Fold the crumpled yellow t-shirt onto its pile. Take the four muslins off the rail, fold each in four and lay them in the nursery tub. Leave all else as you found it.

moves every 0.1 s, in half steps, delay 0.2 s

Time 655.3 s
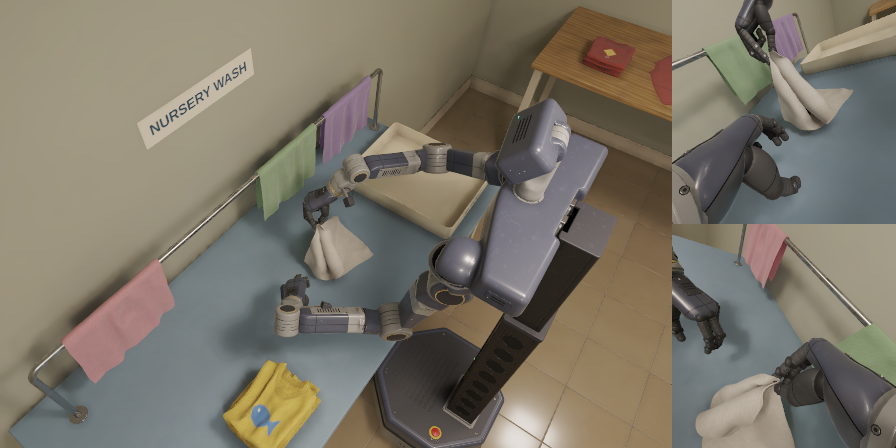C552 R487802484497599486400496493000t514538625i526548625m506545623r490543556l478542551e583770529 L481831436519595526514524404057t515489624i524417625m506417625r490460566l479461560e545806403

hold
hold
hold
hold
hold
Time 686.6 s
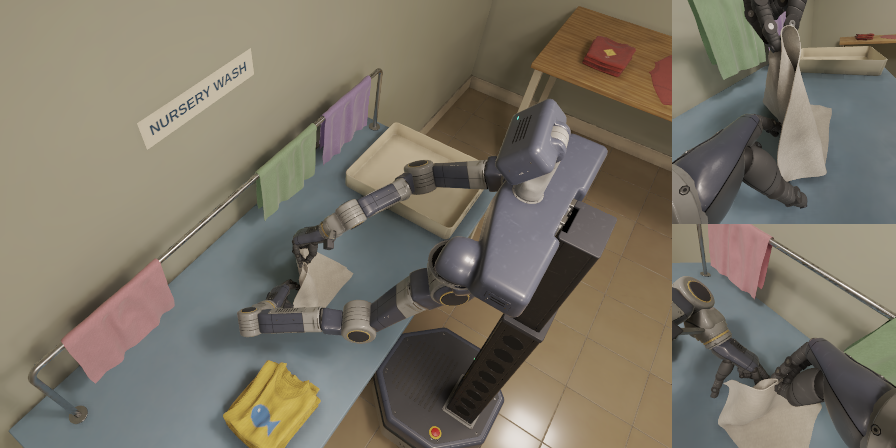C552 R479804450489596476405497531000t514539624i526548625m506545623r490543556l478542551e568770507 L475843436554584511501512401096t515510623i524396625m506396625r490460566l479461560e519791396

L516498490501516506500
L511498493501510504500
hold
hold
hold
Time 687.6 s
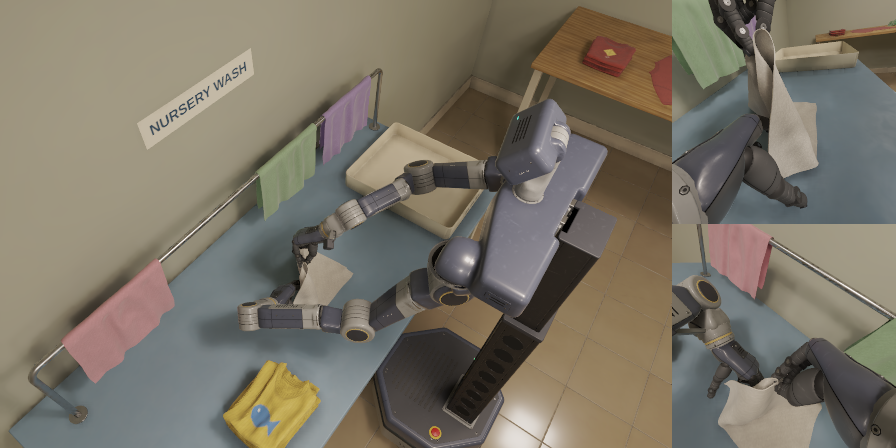C552 R479804450489596476405497531000t514539624i526548625m506545623r490543556l478542551e568770507 L478842434551586505488513402096t515510623i524396625m506396625r490460566l479461560e519793396

R502496500e492514501 Le498530500
Re490518499 L502496500e498534500
Re490520499 Le498536502
Re490520499 Le496536501
Re490518499 Le496536501
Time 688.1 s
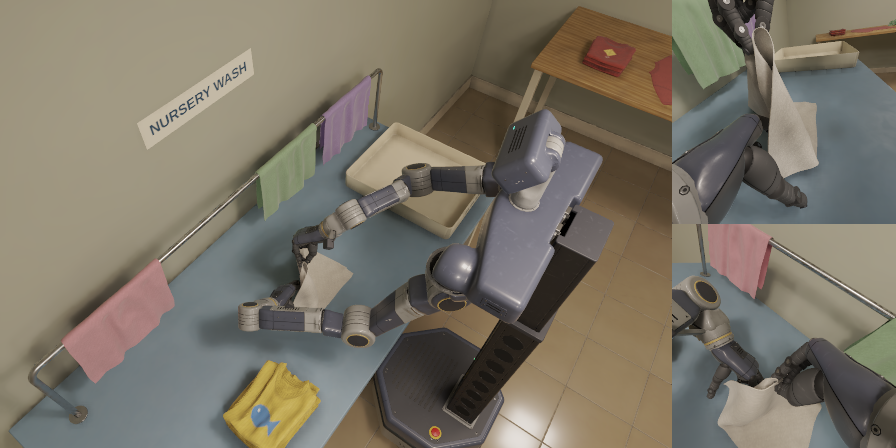C552 R479804450489596476405497531000t514539624i526548625m506545623r490543556l478542551e566775507 L477843434551586505488513402096t515510623i524396625m506396625r490460566l479461560e520802396

Re490518499 Le494534501
Re490518499 Le493532495
Re492518497 L504498501e492528485
R502498500e492514497 Le491522479
R504500501e494512497 Le490516483
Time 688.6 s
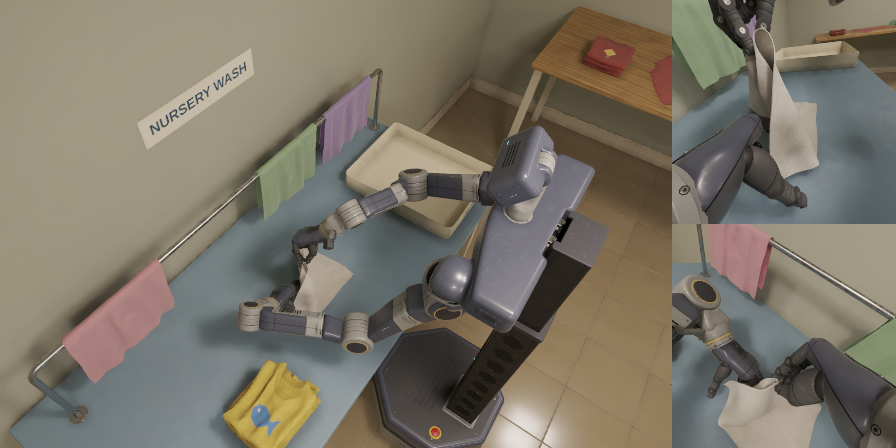C552 R479804450489596476405497531000t514539624i526548625m506545623r490543556l478542551e564781507 L477842434551586505488513402096t515510623i524396625m506396625r490460566l479461560e519812394

R504500501e496508499 Le491512489
Re496506497 L502500500
hold
hold
hold
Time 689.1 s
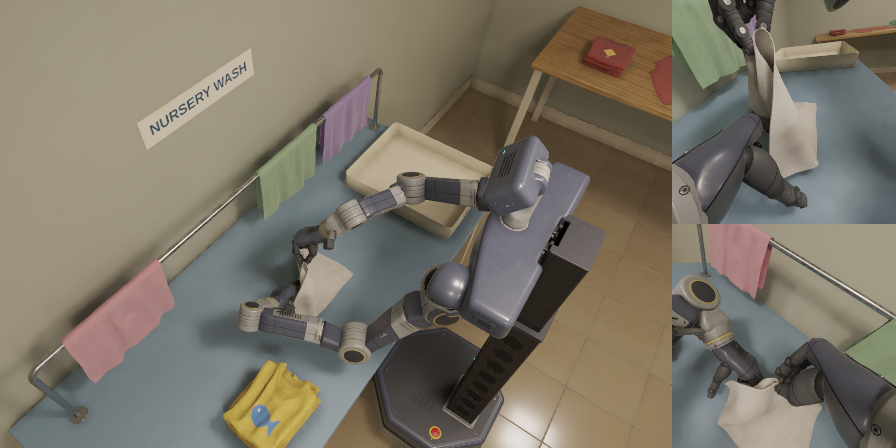C552 R479804450489596476405497531000t514539624i526548625m506545623r490543556l478542551e563783507 L478843434551586505488513402096t515510623i524396625m506396625r490460566l479461560e518816391

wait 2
L493496505499496492500
L484492510498490484500
L480490511496488483500
L481492509496488483500
L483492510499490482500
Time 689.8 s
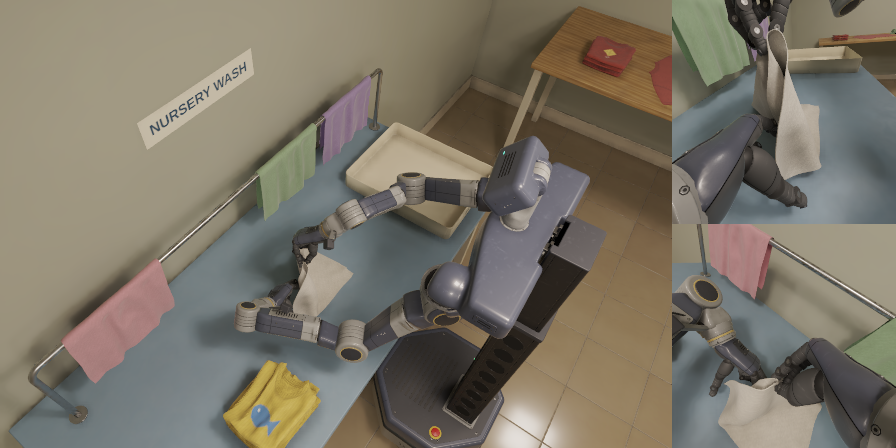C552 R479804450489596476405497531000t514539624i526548625m506545623r490543556l478542551e563783507 L475842436558581506493512401096t515510623i524396625m506396625r490460566l479461560e514812393

L483492510498490484500
L481490509498488484500
L483492510498488484500
L493494507
L502496502498498498500
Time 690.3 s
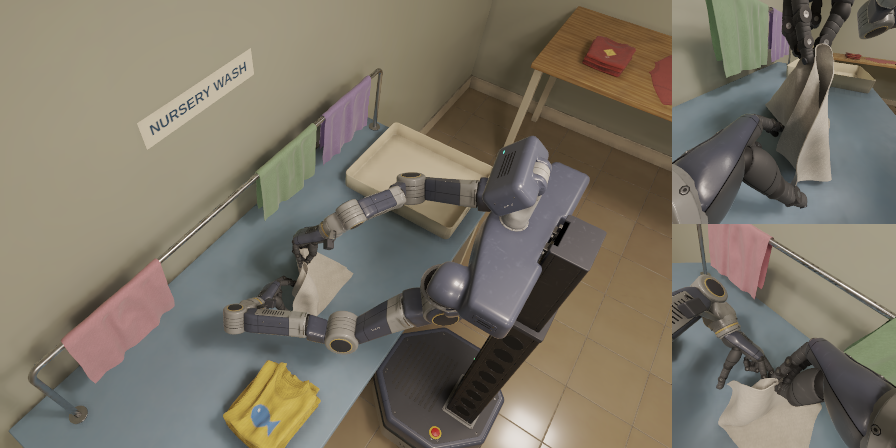C552 R479804450489596476405497531000t514539624i526548625m506545623r490543556l478542551e563783507 L469839438570571512506510401096t515510623i524396625m506396625r490460566l479461560e507803395

L504498501
hold
hold
hold
hold
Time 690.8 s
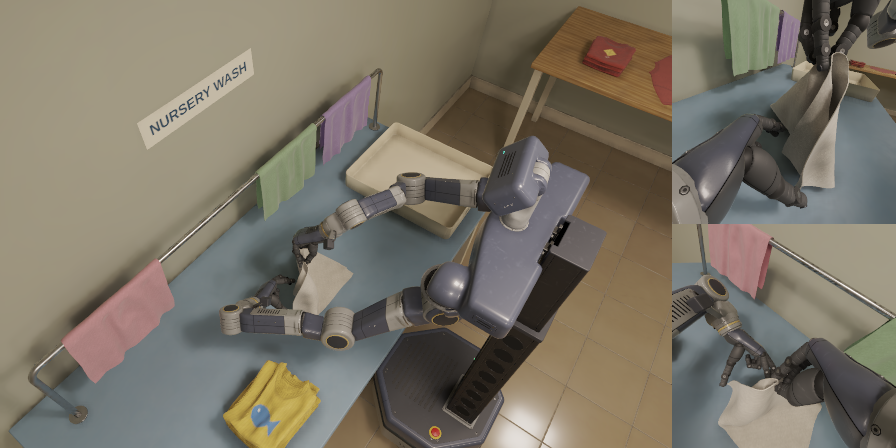C552 R479804450489596476405497531000t514539624i526548625m506545623r490543556l478542551e563783507 L469839439572569512508509401096t515510623i524396625m506396625r490460566l479461560e507802396

hold
hold
hold
hold
L509502495
L516506490
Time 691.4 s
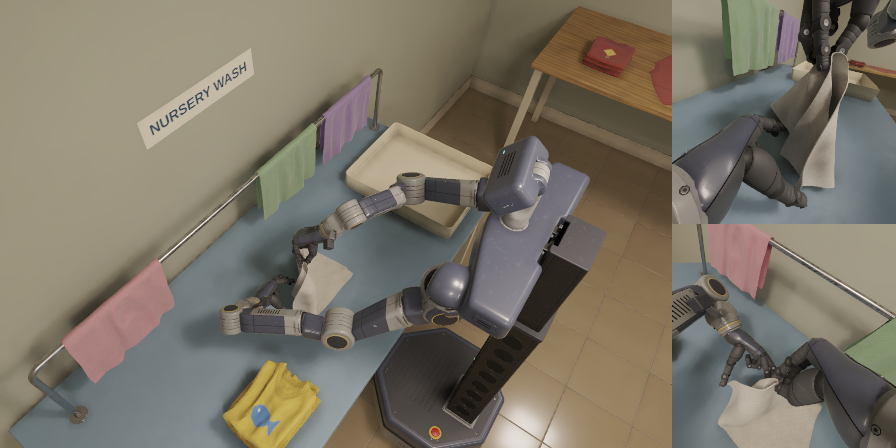C552 R479804450489596476405497531000t514539624i526548625m506545623r490543556l478542551e563783507 L469839439572569512508509401096t515510623i524396625m506396625r490460566l479461560e507802396

L518506486
L516506488
L516508488
L516506488
L511502493
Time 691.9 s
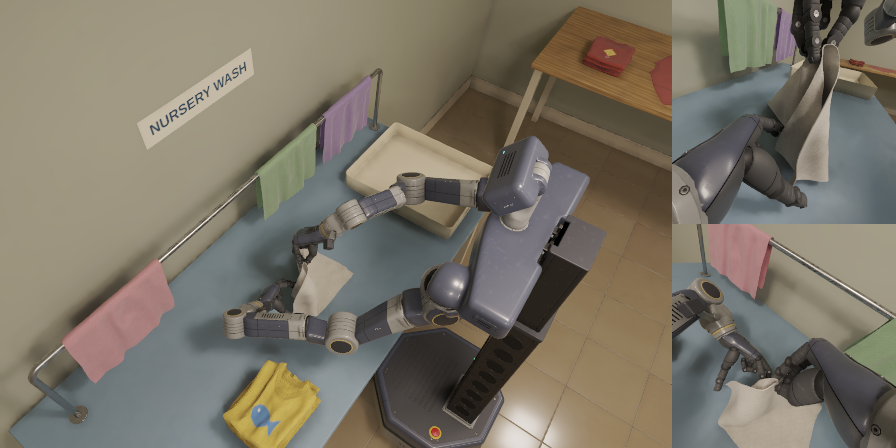C552 R479804450489596476405497531000t514539624i526548625m506545623r490543556l478542551e563783507 L472841436572569512508509401096t515510623i524396625m506396625r490460566l479461560e510807394

hold
hold
hold
hold
hold
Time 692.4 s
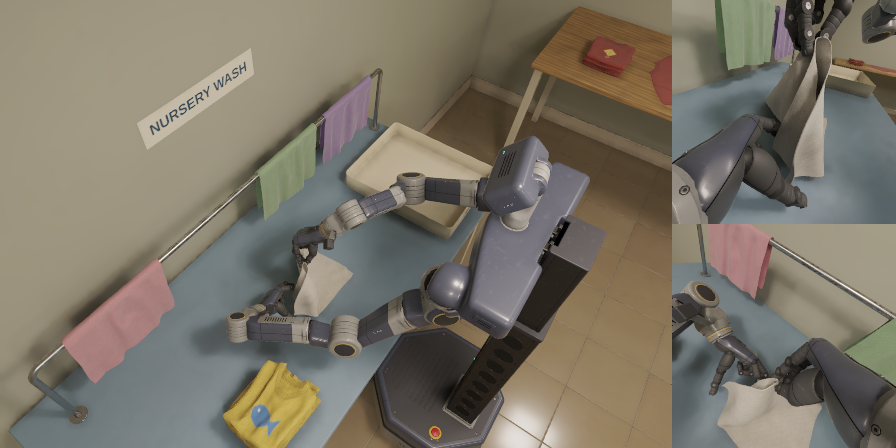C552 R479804450489596476405497531000t514539624i526548625m506545623r490543556l478542551e563783507 L473842435572569512508509401096t515510623i524396625m506396625r490460566l479461560e511809393

hold
hold
hold
hold
hold
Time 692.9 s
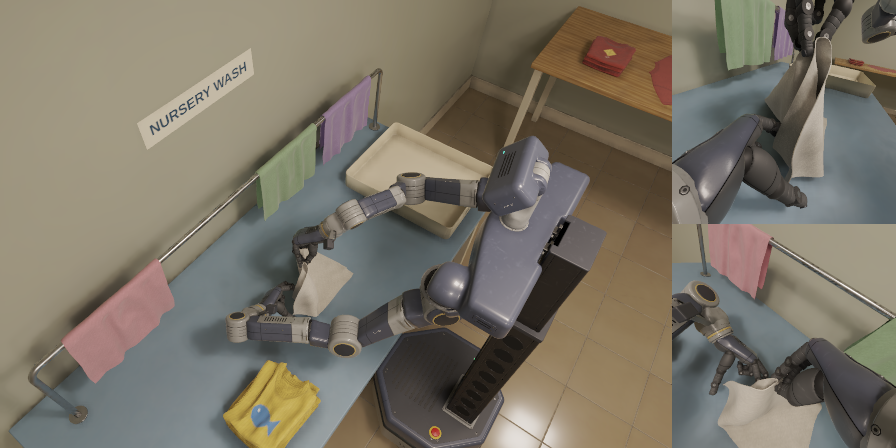C552 R479804450489596476405497531000t514539624i526548625m506545623r490543556l478542551e563783507 L473842435572569512508509401096t515510623i524396625m506396625r490460566l479461560e511809393

hold
Lt500492501i500506500m500505500
L504498503
Lt500493500i500505500m500505500
L502498502t500495500i500505500m500505500
L502498502t500495500i500506500m500505500
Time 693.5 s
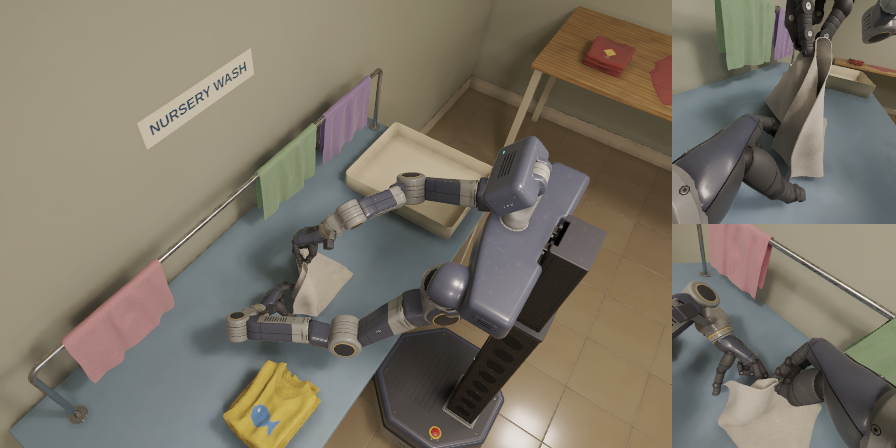C552 R479804450489596476405497531000t514539624i526548625m506545623r490543556l478542551e563783507 L473842435572569512508509401085t515502624i524402625m506401625r490460566l479461560e511809393

L504498503t500494500i500505500m500505500
L504498503t500495500i500506500m500505500
L504498503t500495500i500506500m500505500
L502498502t500495500i500506500m500505500
L502498502t500495500i500506500m500505500
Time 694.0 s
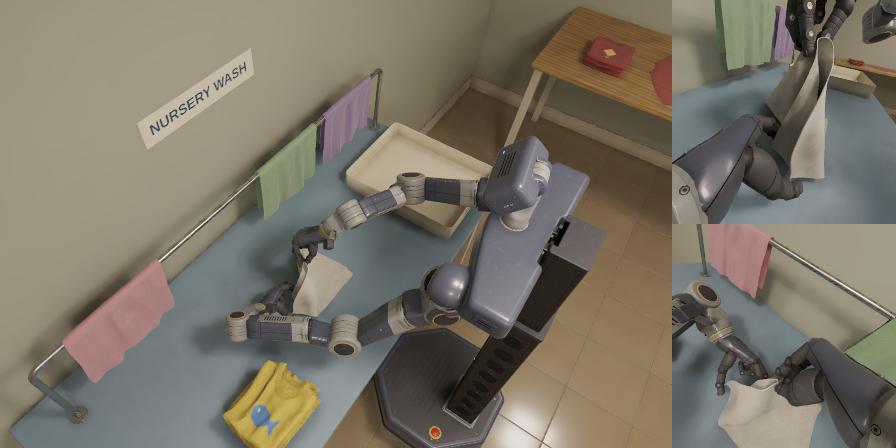C552 R479804450489596476405497531000t514539624i526548625m506545623r490543556l478542551e563783507 L473842436572569512508509401068t515494624i524412625m506409625r490460566l479461560e511808393

L504498503t500496500i500506500m500505500
L504498503t500496500i500505500m500505500
L504498503t500496500i500505500m500505500
L502498502t500496500i500505500m500505500
L502498502t500496500i500505500m500505500
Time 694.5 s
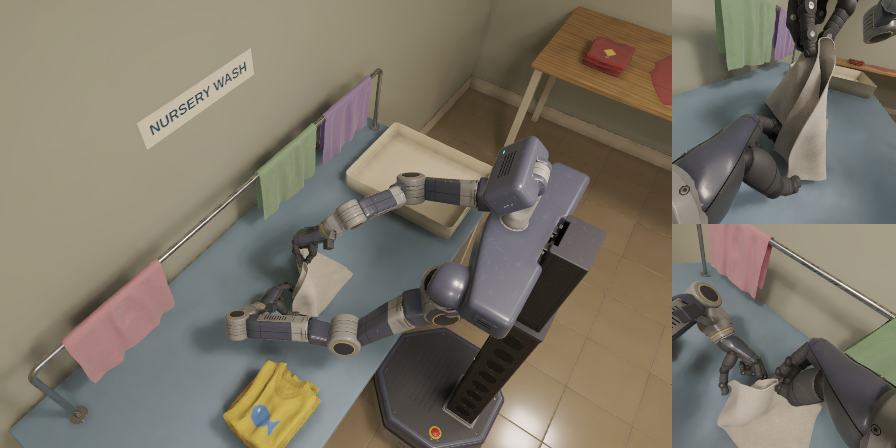C552 R479804450489596476405497531000t514539624i526548625m506545623r490543556l478542551e563783507 L473842436572569512508509401053t515487624i524421625m506417625r490460566l479461560e511808394

L504498503t500496500i500505500m500505500
L504498503t500496500i500505500m500505500
Lt500496500i500505500m500505500
Lt500496500i500505500m500505500
Lt500496500i500505500m500505500
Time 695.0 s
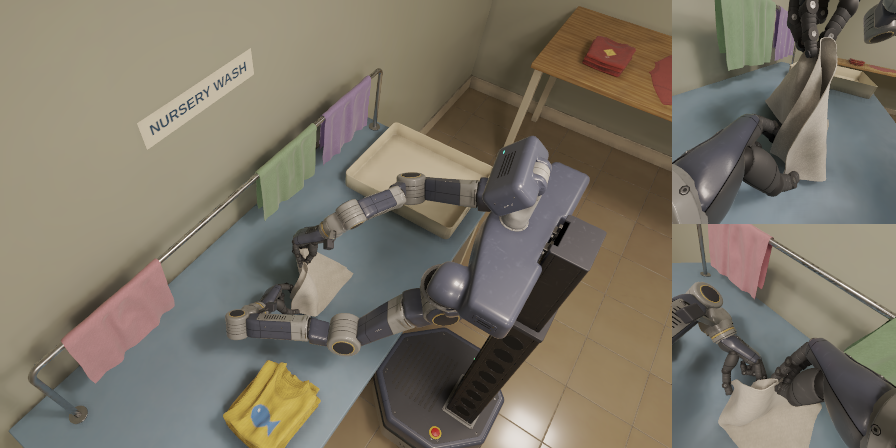C552 R479804450489596476405497531000t514539624i526548625m506545623r490543556l478542551e563783507 L472842437572569512508509401039t515481624i524429625m506425625r490460566l479461560e511808394

Lt500496500i500505500m500505500
Lt500496500i500505500m500505500
Lt500496500i500505500m500505500
Lt500496500i500505500m500505500
Lt500495500i500505500m500505500
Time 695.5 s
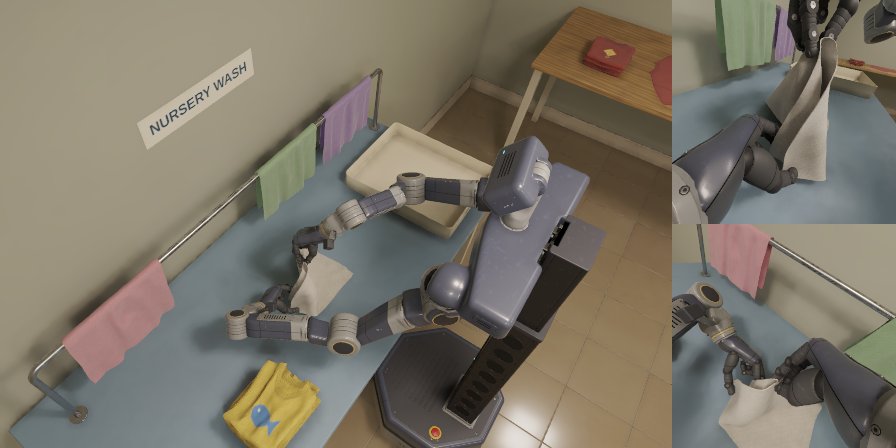C552 R479804450489596476405497531000t514539624i526548625m506545623r490543556l478542551e563783507 L472842437572569512508509401025t515475624i524437625m506433625r490460566l479461560e511808394

Lt500495500i500505500m500505500
Lt500495500i500505500m500505500
Lt500495500i500505500m500505500
Lt500495500i500505500m500505500
Lt500495500i500506500m500505500
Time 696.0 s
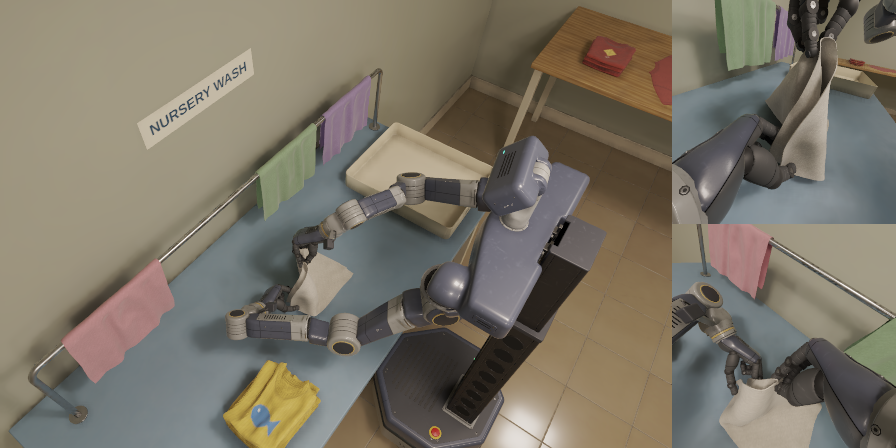C552 R479804450489596476405497531000t514539624i526548625m506545623r490543556l478542551e563783507 L472842437572569512508509401010t515468624i524445626m506441625r490460566l479461560e511808394

Lt500495500i500506499m500505500
Lt500495500i499506499m500505500
Lt500494500m500505500
Lt500493499m500506499
Lt500493498m500503498
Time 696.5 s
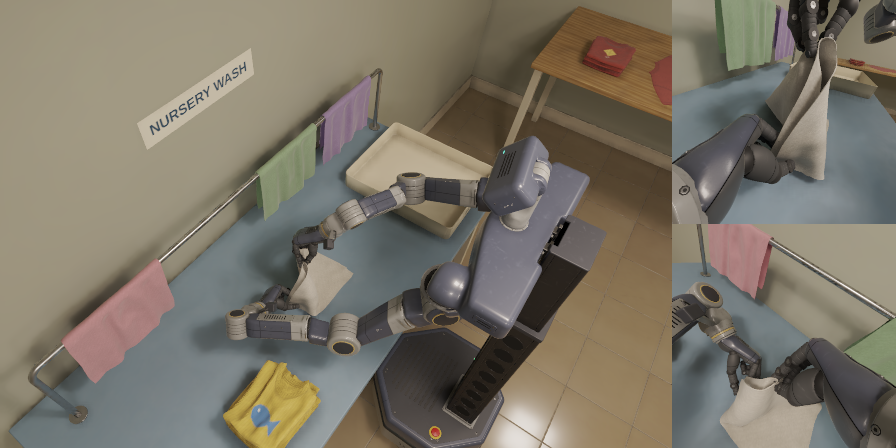C552 R479804450489596476405497531000t514539624i526548625m506545623r490543556l478542551e563783507 L472842437572569512508509401001t515465626i524450626m506447626r490460566l479461560e511808394

Lt501486496i498506498m499506497r500500498l500500498
Lt501481494i497509497m499508496r500500497
Lt502480493i497509496m499509495r500500497l501500497
Lr500500497
Li497510496r500500497l501499497
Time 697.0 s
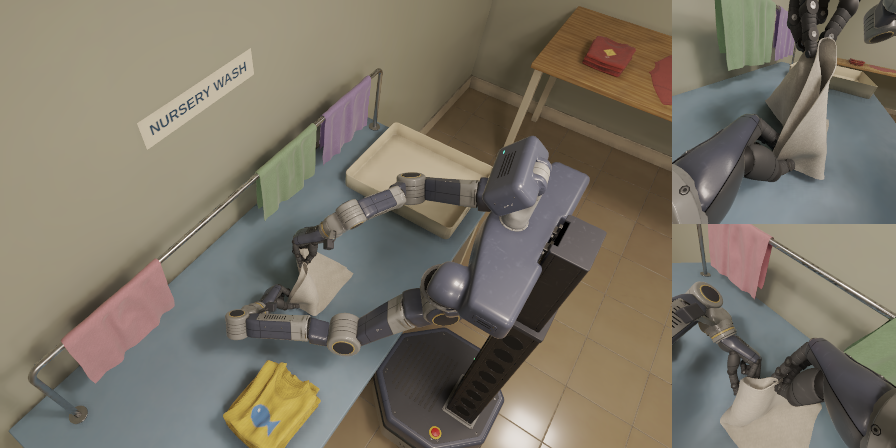C552 R479804450489596476405497531000t514539624i526548625m506545623r490543556l478542551e563783507 L472842437572569512508509401000t515463626i524450626m506448626r490460564l479461558e511808394

Lr500500497
Lr500500497l500500498
Lm499509496r500500497l500500498
Ll500500498
Lr500499498l500499498
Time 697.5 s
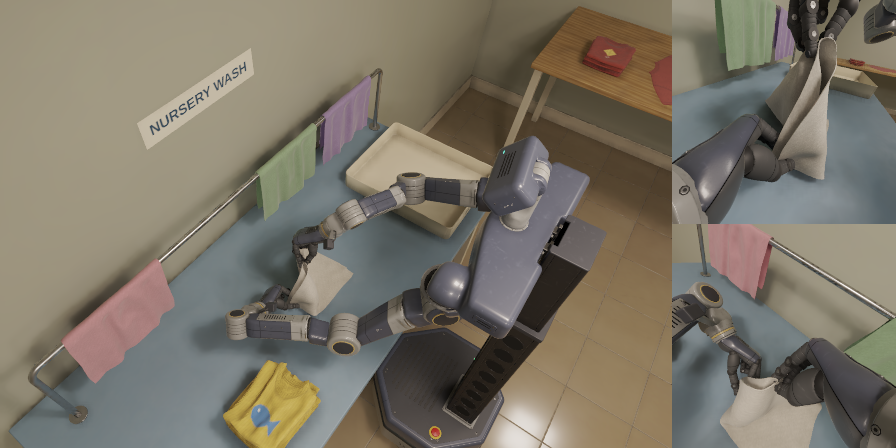C552 R479804450489596476405497531000t514539624i526548625m506545623r490543556l478542551e563783507 L472842437572569512508509401000t515463625i525450626m506449626r490460559l479460553e511808394

hold
Ll500499499
Lr499499499l500499499
hold
Lr500499499
Lr500498499
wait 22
R518492517502498502500 L506472499500496512500
R532486531501498506500 L510444497501490524500
R541484538499496506500 L515434496500486530500e534534472
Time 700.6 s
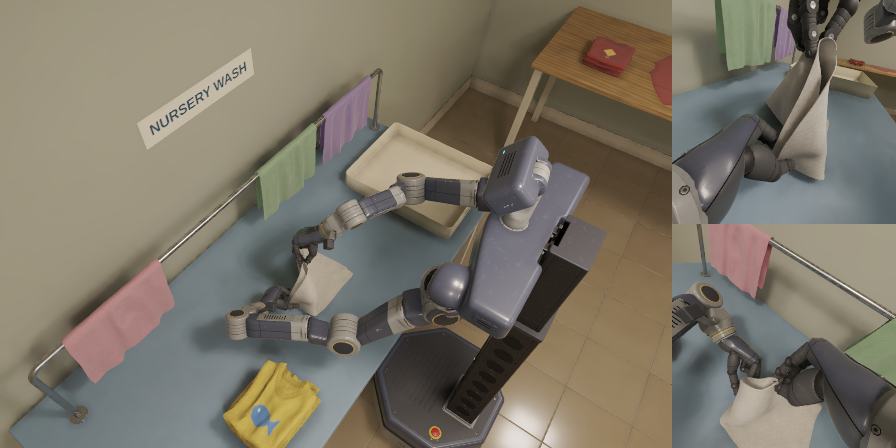C552 R480804452489597476405496530000t514539624i526548625m506545623r490543556l478542551e564783509 L472840437569571513509510401000t515463625i525450626m506449626r490457556l478458551e512810393

R543482540499496506500 L515434496500486530500e528522459
R543482540501496506500 L515436496502488531500e522514459
R541482538501494504500 L514438498502488529500e518510460
R541480538499496504500 L518440502502490529500e513506461
R545478541499498506500 L523442507500492526500e512504471
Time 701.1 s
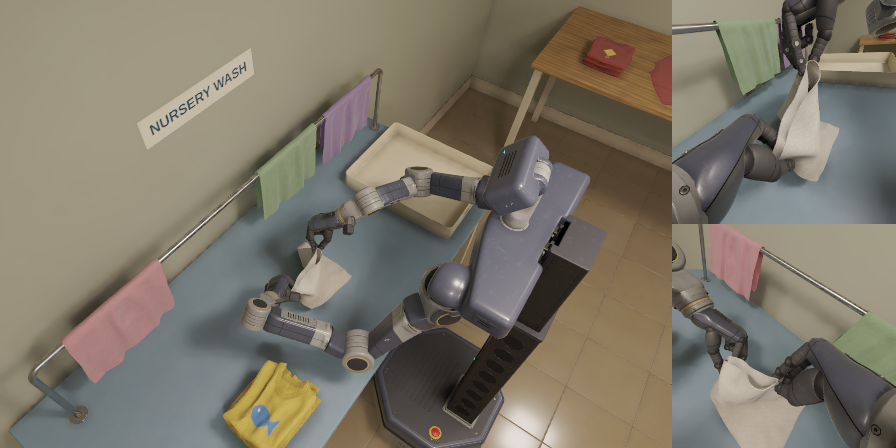C552 R490799462484596476404490526000t514539624i526548625m506545623r490543556l478542551e572788521 L475823436543588521518514403000t515463625i525450626m506449626r490457556l478458551e521817384

R547476541499496506500 L528444514498492526500e510504487
R545474541499496504500 L535446523500492526500e510506499
R545474541499498504500 L540448530500492526500
R545474539499498506500 L543450536498492526500
R545474539499498506500e538504532 L547452541498492526500
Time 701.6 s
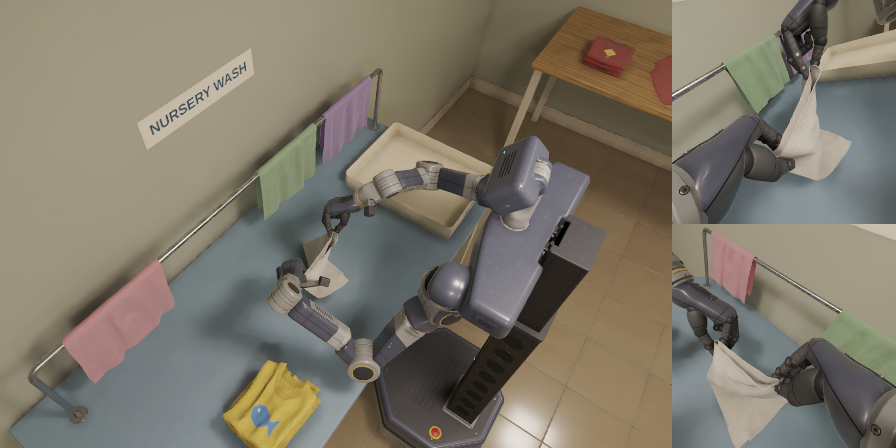C552 R502793474479595475404485524000t514539624i526548625m506545623r490543556l478542551e582791530 L482808441517596523522519404000t516463625i525450626m506450626r490457556l478458551e524819380

R547474539499498504500e540502532 L549454541500492526500
R547476541499498504500e543506528 L547458541498492526500
R547478541499498506500 L547460541498492526500
R547482541 L545460541499494524500
R545482541499498504500 L543462538497496520500
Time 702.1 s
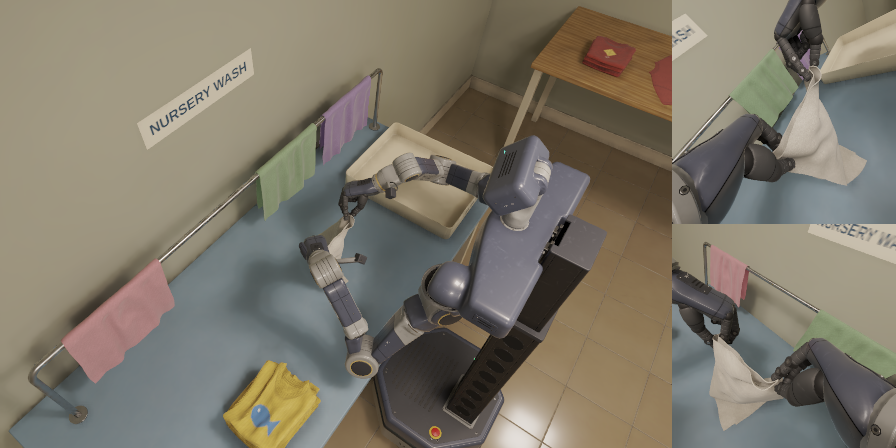C552 R514786485474593474405480522000t514539624i526548625m506545623r490543556l478542551e594793538 L493796452490597522524523406000t516462625i525450626m506450626r490457556l478458551e522818384

R545484541 L543466538496498518500
R547484541498500502500 L545466541496498518500
R547484543497500504500e550512515 L545466543498496518500
R547486543e552510515 L547470543497496520500
R547488543500498502500 L549470543497496520500e459448547
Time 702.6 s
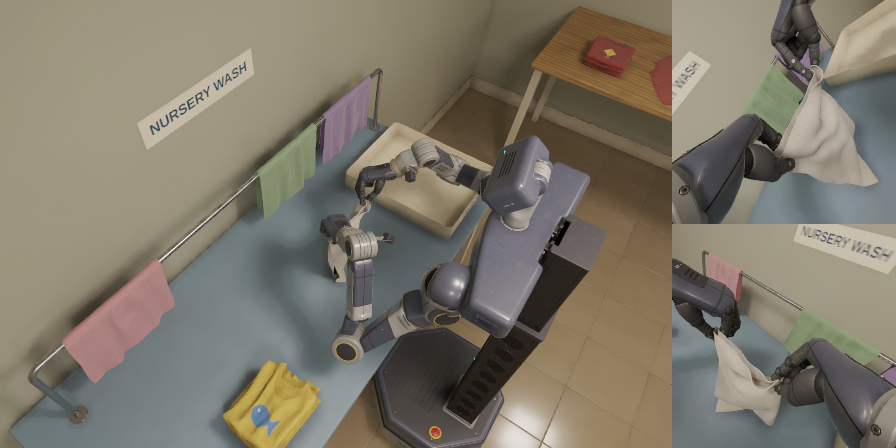C552 R526782496471592473405477522000t514539624i526548625m506545623r490543556l478542551e607797543 L504786464472594517523524406000t516462625i525450626m506450626r490457556l478458551e512810393

R547488543499498504500 L546472545496496518500e452428542
R546488545 L546474545496496518500e452412542
R545490543498500502500 L546476545496496518500e457406547
R531494526498500502500 L532484529498498512500e476434531
L513494510
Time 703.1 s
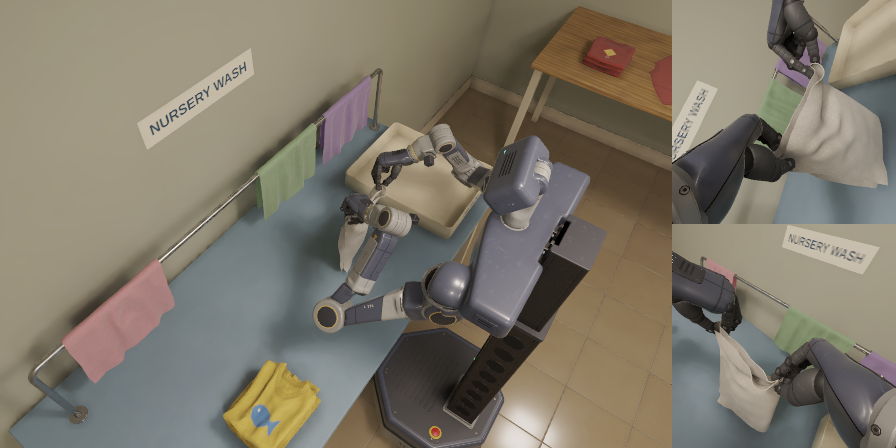C552 R539779509469590471406474522000t514539624i526548625m506545623r490543556l478542551e621801544 L516779476454588512522524406000t516462625i525450626m506450626r490457556l478458551e500789406

R500498498
hold
hold
hold
L502500498500500502500
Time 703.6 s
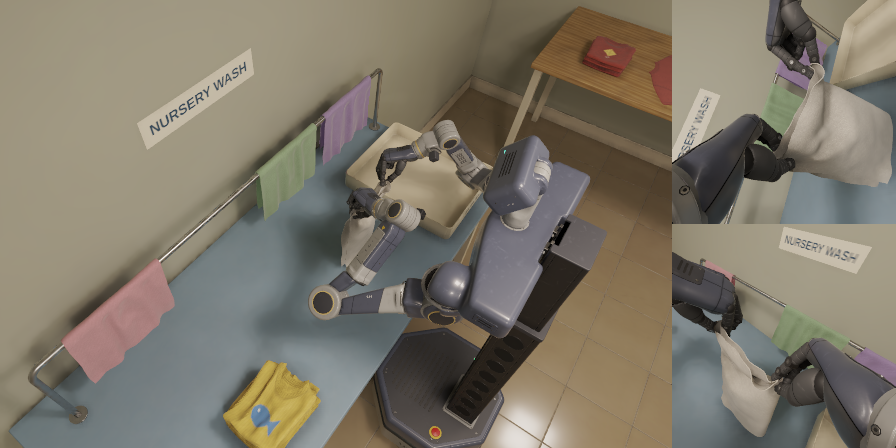C552 R540778510468590471406474522000t514539624i526548625m506545623r490543556l478542551e622801543 L517778478453587512522525406000t516462625i525450626m506450626r490457556l478458551e499786407

R502500498
L501500496
hold
hold
hold
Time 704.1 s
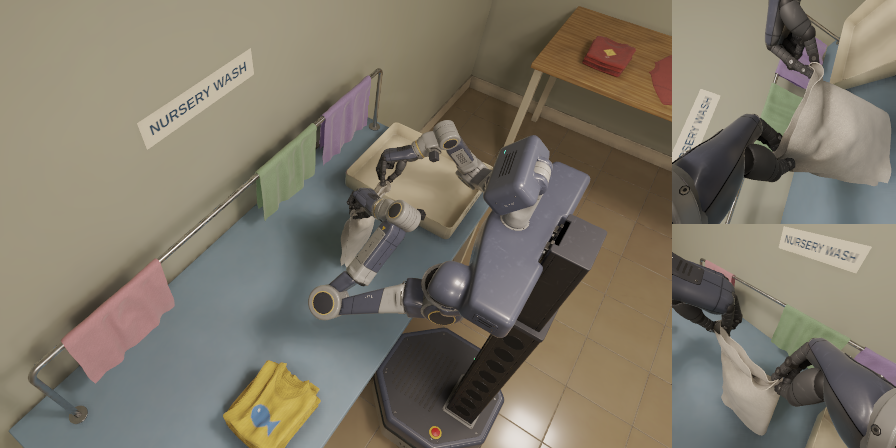C552 R540779510468590471406474522000t514539624i526548625m506545623r490543556l478542551e622801543 L517779477452587512522525406000t516462625i525450626m506450626r490457556l478458551e499786407

L502498498
R500492498e498494500 L502490498e500494500
R501478496e498480500 L502478498e500480498
R503462496e500464500 L500464498e500466498
R502450498e498454502 L501452496e500456500
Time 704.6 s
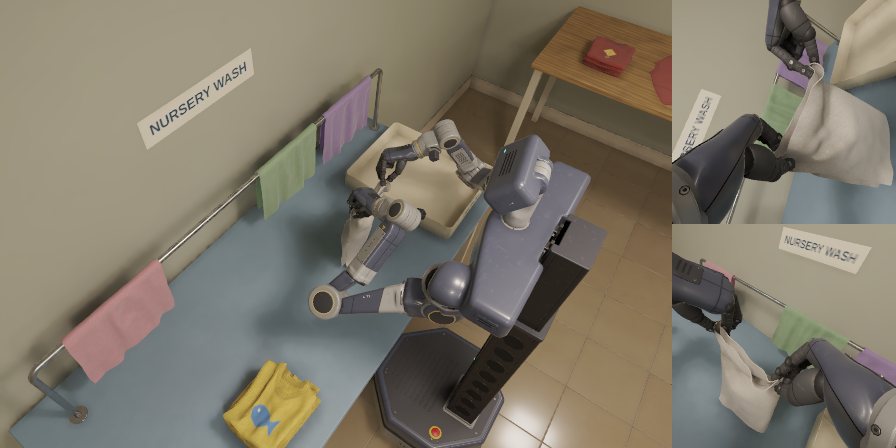C552 R540776510468590471406474522000t514539624i526548625m506545623r490543556l478542551e622799543 L517776478452587512522525406000t516462625i525450626m506450626r490457556l478458551e499784407

R502444498e493448505 L503442496e497448506
R502452498e495454503 L502450498e497454504
R500460498e500462500 L502462500e500462498
R500458498e500460500 L502460498e500462498
R502458498e500460498 L503458496e500462498
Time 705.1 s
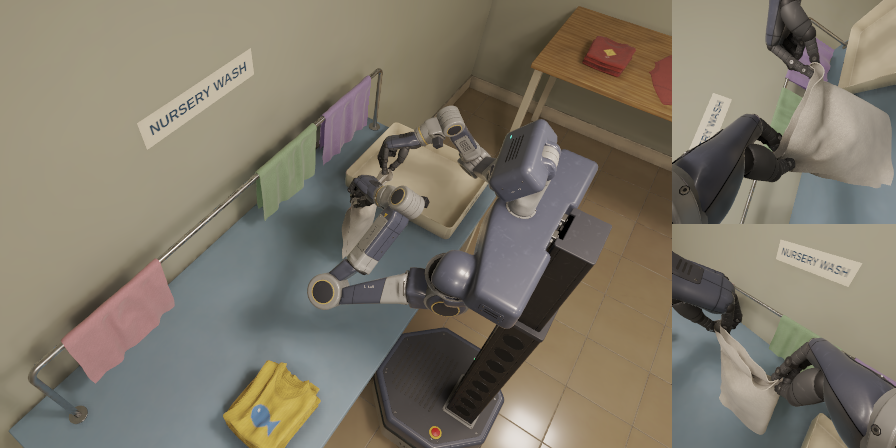C552 R540763510468590471406474522000t514539624i526548625m506545623r490543556l478542551e621786544 L517763478452587512522525406000t516462625i525450626m506450626r490457556l478458551e499771408

R502460498e502462498 L502460498e500462498
R502466498e505466497 L502466498e501466494
R502478498e505478493 L500476498e501476492
hold
R500498498
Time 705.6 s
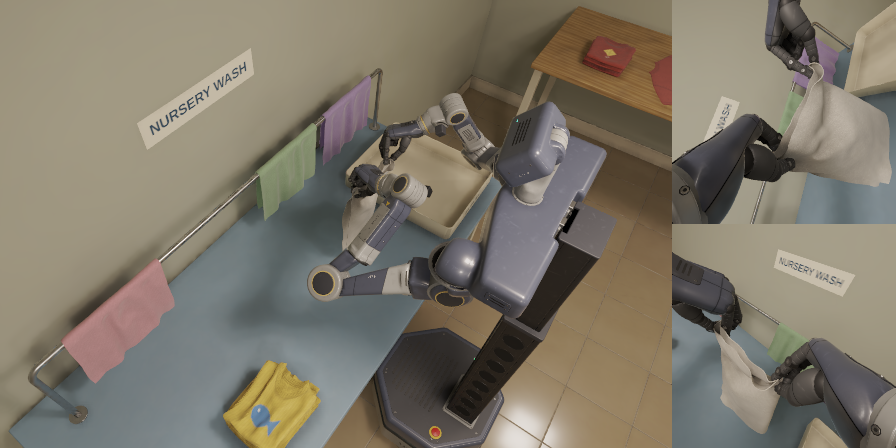C552 R540754510468590471406474522000t514539624i526548625m506545623r490543556l478542551e622777543 L517754478452587512522525406000t516462625i525450626m506450626r490457556l478458551e499761407

hold
L502498498
hold
hold
hold
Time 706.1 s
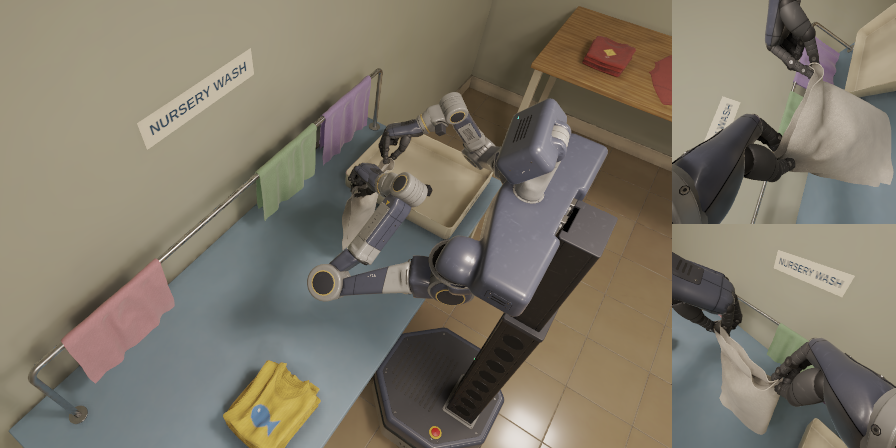C552 R540754510468590471406474522000t514539624i526548625m506545623r490543556l478542551e622777543 L517754478452587512522525406000t516462625i525450626m506450626r490457556l478458551e499761407

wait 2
R509486495504498503500 L505494497502502498500e497496492
R517476494505496505500 L510490497506504497500e496492487
R519472495507496505500 L512490498508504497500e496492485
R519472493507494505500 L513490496506504499500e494494485
R519472495507494505500 L511490495506504497500e498498488
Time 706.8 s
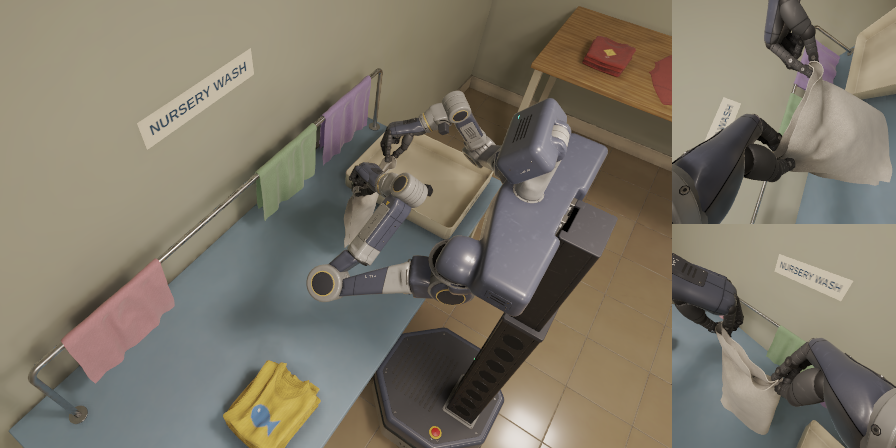C552 R542751510467590473406471519000t514539624i526548625m506545623r490543556l478542551e622774545 L518753478454587515520527406000t516462625i525450626m506450626r490457556l478458551e498759405

R517474496505496505500 L510490497506504497500e501506494
R511484495
hold
R502498498
hold
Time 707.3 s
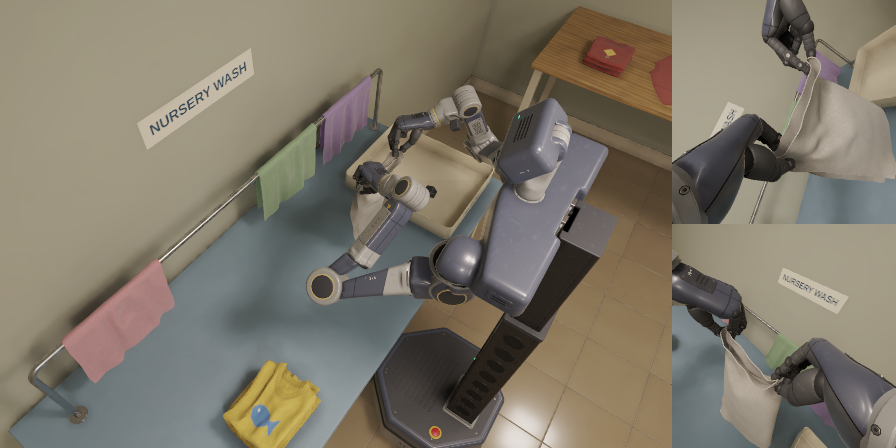C552 R545745509464590476407467515000t514539624i526548625m506545623r490543556l478542551e623771546 L520751478456587521518531407000t516462625i525450626m506450626r490457556l478458551e498759404

hold
B500497500
B500490500
B500480500
B500470500
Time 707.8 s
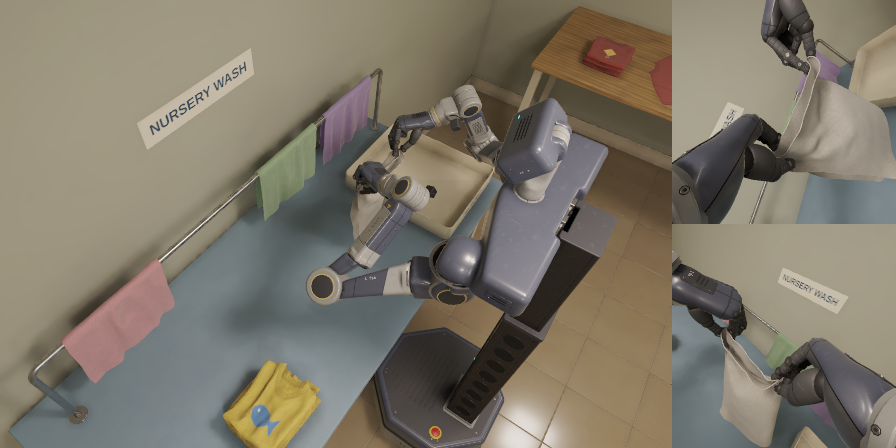C552 R546745509465590476407467515000t514539624i526548625m506545623r490543556l478542551e624771548 L521751478456587521518531407000t516462625i525450626m506450626r490457556l478458551e499759405

R509500509500500502500 B501461500
B501454500
B501448500
B500443500
B500440500
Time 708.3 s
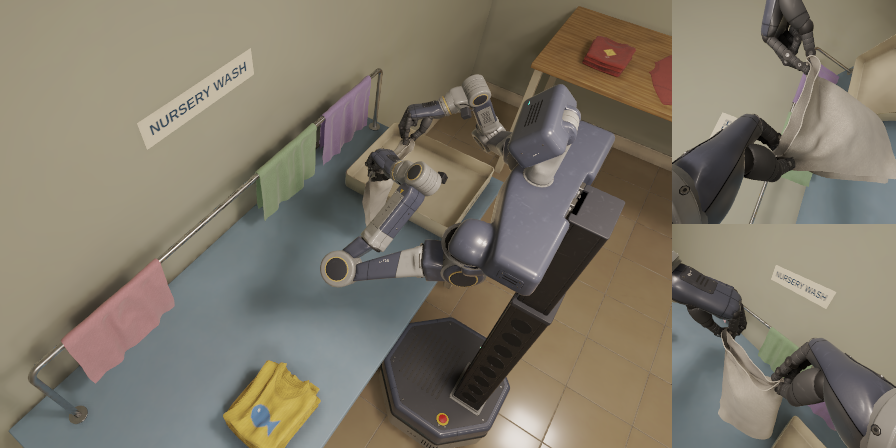C552 R557745527464590476407467515000t514539624i526548625m506545623r490543556l478542551e637772566 L532751495456587521518531407000t516462625i525450626m506450626r490457556l478458551e512759424

B501438500
B501438500
B501440501
B501443501
B501447500
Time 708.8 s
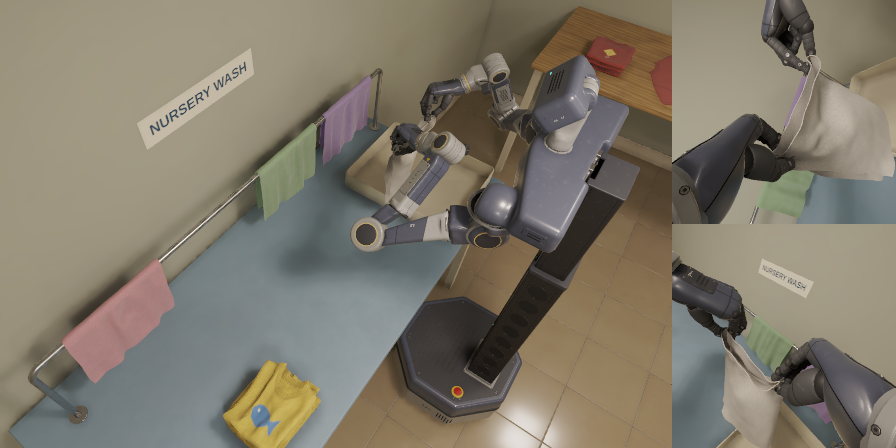C552 R577745555464590476407467515000t514539624i526548625m506545623r490543556l478542551e656771594 L552751523456587521518531407000t516462625i525450626m506450626r490457556l478458551e531759451

B500453500
B500461500
B500470500
B500479500
R497498492 B500488500
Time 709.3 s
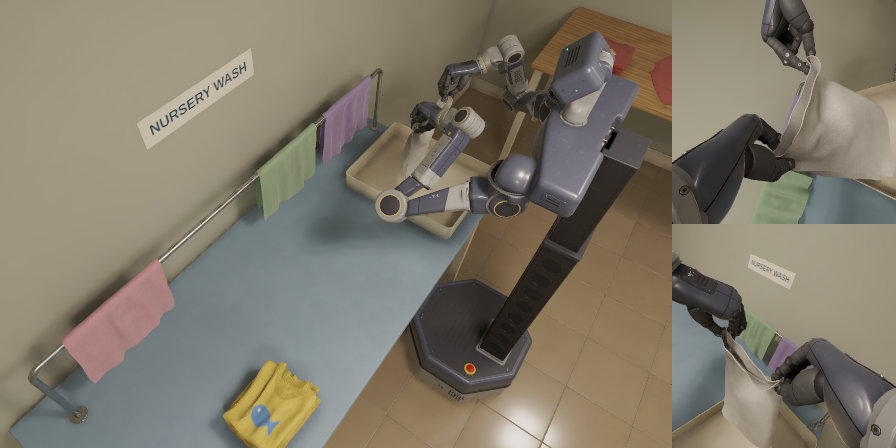C552 R592745576464590476407467515000t514539624i526548625m506545623r490543556l478542551e670771614 L567751545456587520518531407000t516462625i525450626m506450626r490457556l478458551e545759471

hold
hold
hold
hold
hold
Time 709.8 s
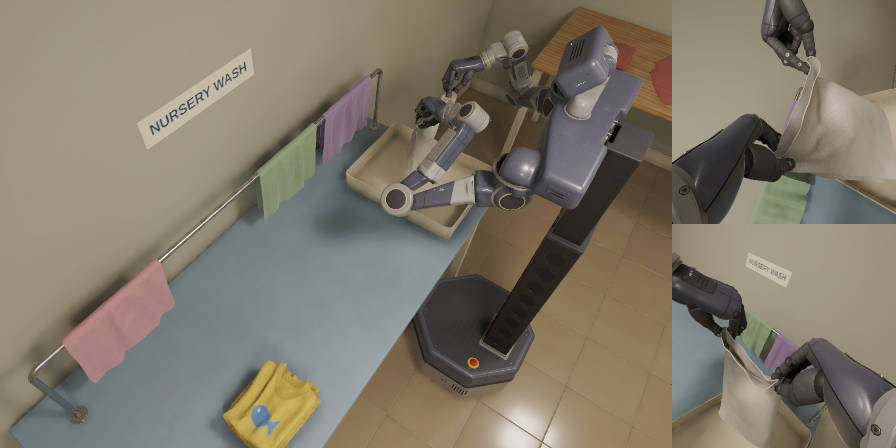C552 R594745579464590476407467515000t514539624i526548625m506545623r490543556l478542551e671771617 L569751547456587521518531407000t516462625i525450626m506450626r490457556l478458551e547759474

hold
hold
hold
hold
hold
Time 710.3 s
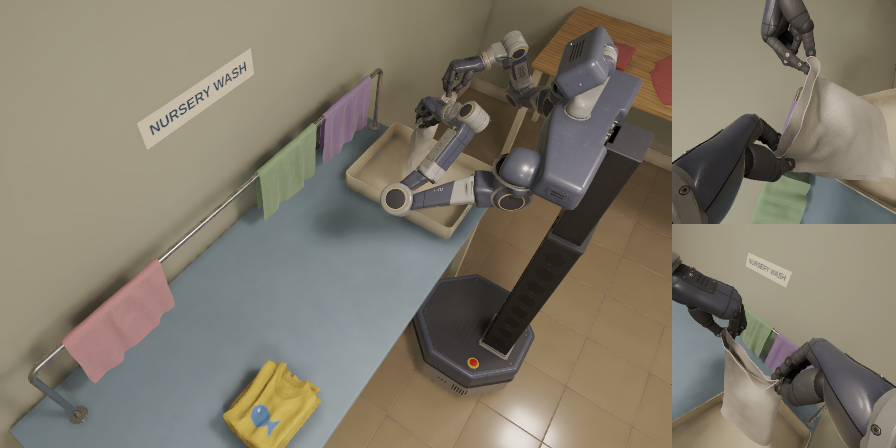C552 R594745579464590476407467515000t514539624i526548625m506545623r490543556l478542551e672771617 L569751548456587521518531407000t516462625i525450626m506450626r490457556l478458551e547759474

hold
hold
hold
hold
hold
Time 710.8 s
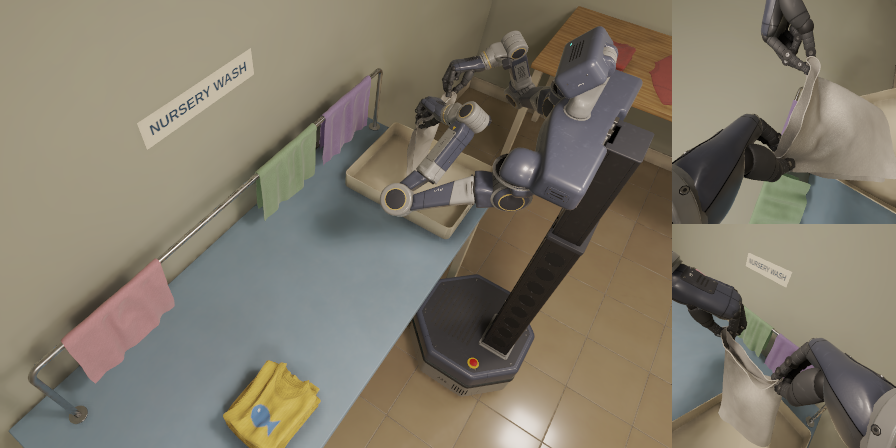C552 R594745579464590476407467515000t514539624i526548625m506545623r490543556l478542551e671771617 L569751548456587521518531407000t516462625i525450626m506450626r490457556l478458551e547759474

hold
hold
hold
R517508508501498496500 L517508508498500500500
R532518517501498494500 L532520517496498499500
R535522521499498494500 L537524521496496499500e499480534
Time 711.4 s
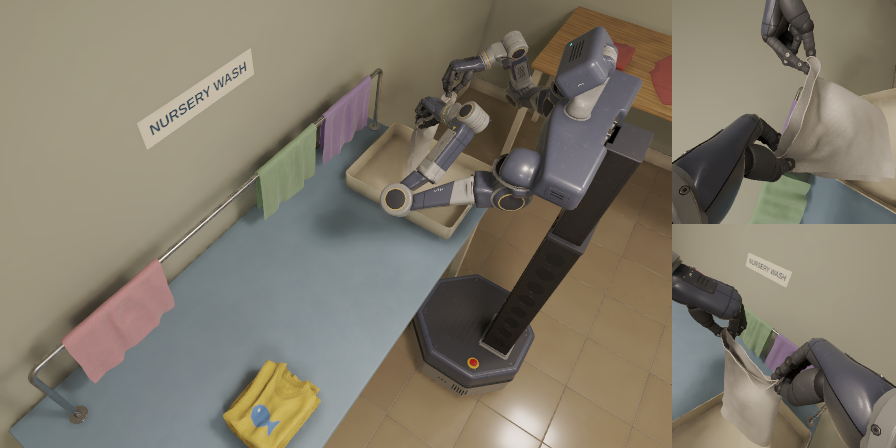C552 R595746580466591476406468514000t514539624i526548625m506545623r490543556l478542551e673772616 L570752548456588520518531407000t516462625i525450626m506450626r490457556l478458551e547759475

R534524519499498492500 L535526521494498497500e496470526
R528526516499498492500 L530528516494498497500e501482524
R524528513501496492500 L524530513494498497500e508498527
R521530511501496490500 L523530511494498497500e509504525
R519534511499498490500 L521534511494496497500
